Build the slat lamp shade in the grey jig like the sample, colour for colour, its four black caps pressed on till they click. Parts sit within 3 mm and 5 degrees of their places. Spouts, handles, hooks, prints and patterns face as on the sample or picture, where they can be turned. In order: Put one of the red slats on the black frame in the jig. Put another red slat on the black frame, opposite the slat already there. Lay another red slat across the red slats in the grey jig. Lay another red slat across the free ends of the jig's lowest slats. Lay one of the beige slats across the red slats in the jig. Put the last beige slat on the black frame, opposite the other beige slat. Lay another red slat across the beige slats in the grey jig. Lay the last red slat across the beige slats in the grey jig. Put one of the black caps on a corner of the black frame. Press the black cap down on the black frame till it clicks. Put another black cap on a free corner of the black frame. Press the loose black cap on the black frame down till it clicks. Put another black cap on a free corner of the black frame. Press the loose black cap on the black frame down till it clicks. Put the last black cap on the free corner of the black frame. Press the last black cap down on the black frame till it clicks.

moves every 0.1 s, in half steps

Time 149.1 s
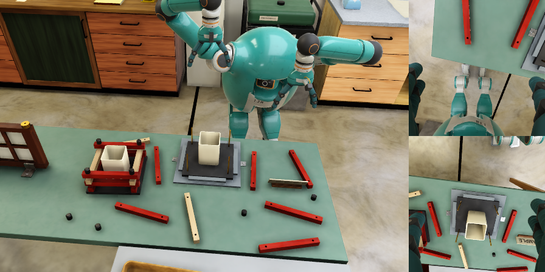C541 R508652531500600500600500509126t500425646i512574647m488574647e465621586 L588675500500600500401500490126t500575645i512426647m488426647e654638527

hold
R500496500 L500494500
R501484502e510476515 L501482502e497494499
R500468504498500501500e514452527 L499466503498500501500e496484500
R500454504e517440528 L499454503e494470502
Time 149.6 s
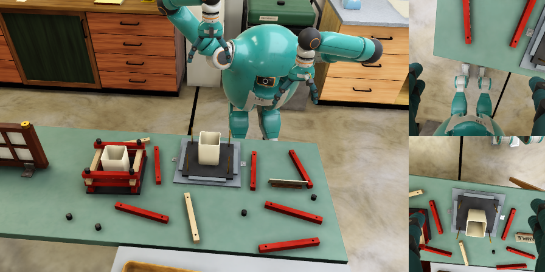C541 R508647532499600499600501509126t500425646i512574647m488574647e467616589 L588670500499600499401499490126t500575645i512426647m488426647e654636527

R501446502497500499500e521436526 L499444503497500499500e491462505
R501448502e519438523 L501446502e493460509
R499452503e516440520 L500452500e495458510
R499458503e513440518 L500458500e496458512
R501456502e516438520 L501454502e496454517
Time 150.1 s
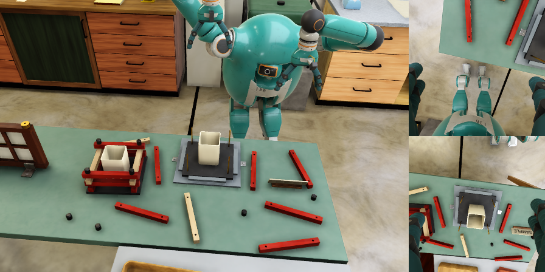C541 R507634532500600498600500509126t500425646i512574647m488574647e472599595 L588657500500600498401500490126t500575645i512426647m488426647e652624530

R501456502498500501500e517438521 L499454503498500501500e496454519
R501460502e516440520 L499460503e494456519
R500460500e515440518 L500462500e493456522
R500462500e511442513 L502462499e490456525
R501464497e508446505 L500464500e485458529
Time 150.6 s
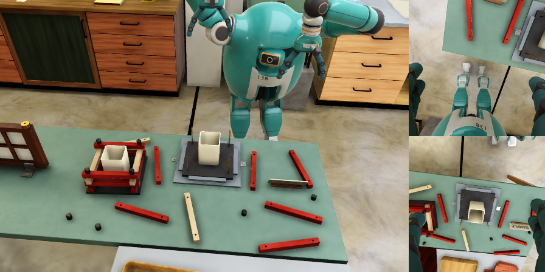C541 R508621533500600498600501509126t500425646i512574647m488574647e476582600 L588644501500600497401500490126t500575645i512426647m488426647e650612536

R502470493502500499500e508450499 L499474496502500499500e482464530
R500488489e509460495 L500494494504500500500e480478527
R499504487504500500500e507482489 L501510491504500500500e489498511
R501508491 L502512493e497508499
hold
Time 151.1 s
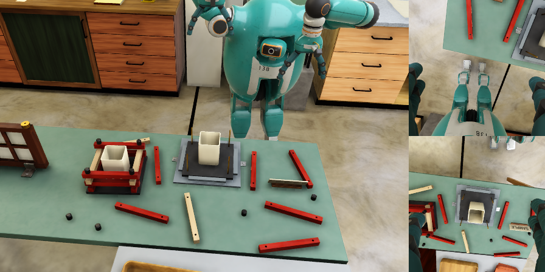C541 R508620531499600501600501509126t500425646i512574647m488574647e479574598 L588644500500600501401500490126t500575645i512426647m488426647e646608540

hold
hold
E500525
R500498500
hold
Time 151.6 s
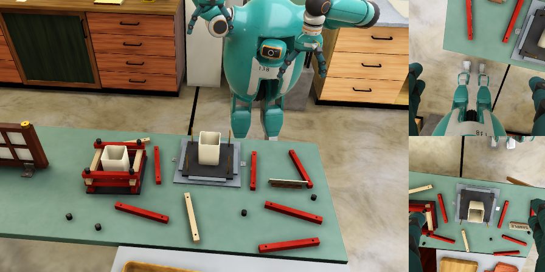C541 R508620531500600500600500509126t500425646i512574647m488574647e478574598 L588643500500600500401500490126t500575645i512426647m488426647e646608540

hold
hold
hold
hold
R502500499499500498500
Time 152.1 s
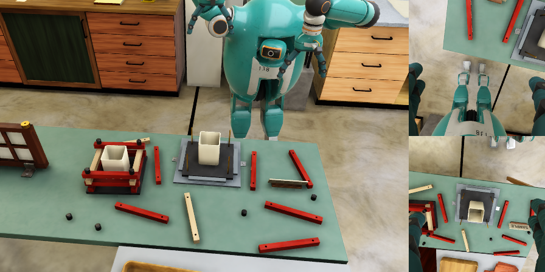C541 R508619531500600500600500509126t500425646i512574647m488574647e478574598 L588643500500600500401500490126t500575645i512426647m488426647e646608540

R506502500498498494500
R512504498498496490500
R518508496497494486500e492504501
R525510493496494482500e490504502
R533510492495492476500e485508501
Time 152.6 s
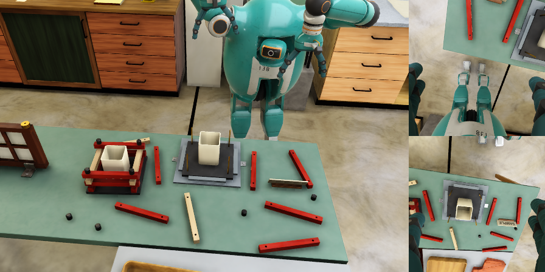C541 R513621530512599498598488514126t500425646i512574647m488574647e476575598 L588643500500600500401500490126t500575645i512426647m488426647e646607540

R539510490495492470500e483512500
R544510487494492466500e479516501
R551504487490492461500e475518503
R555498488488494457500e472518504
R556494485487496454500e470520501
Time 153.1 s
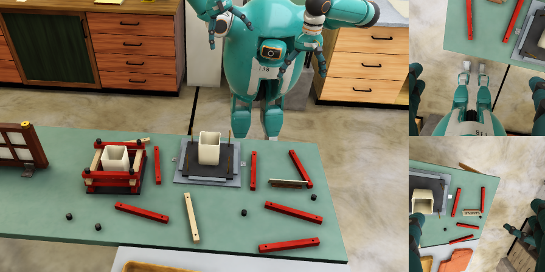C541 R528623526546588492587457523126t500425646i512574647m488574647e471579598 L588642500500600499401500490126t500575645i512426647m488426647e646608540

R557488481487498449500e470524499
R557482476487502447500e469528497
R553472471486506445500e467532498
R546464470485512444500e465534498
R534464466490518444500e464536496
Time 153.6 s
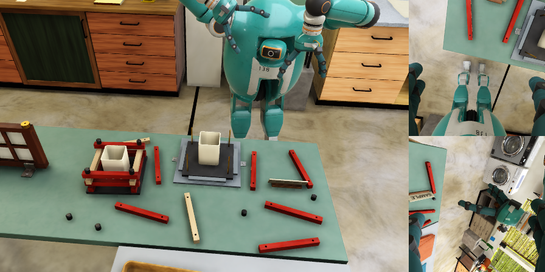C541 R543615518582553479558423527126t500425646i512574647m488574647e462587597 L588643500500600500401500490126t500575645i512426647m488426647e646608540

R523460459490522446500e466536496
R511466451493528447500e467540493
R496474444498534449500e467542493
R482486441504540454500e467546491
R468498439508544459500e467548491
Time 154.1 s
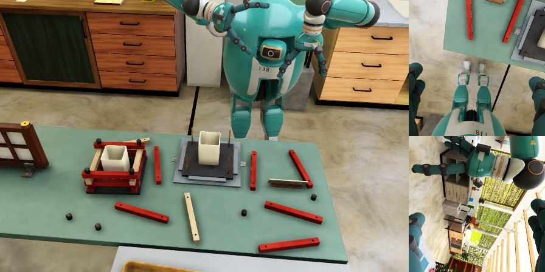C541 R544608505588515454526405518126t500425646i512574647m488574647e454597596 L588643500500600500401500490126t500575645i512426647m488426647e646607540

R457516437513546465500e470550488
R447536434520550473500e472552487
R442554438525550480500e475552486
R438564444527546488500e478552483
R437572451529544498500e480554480
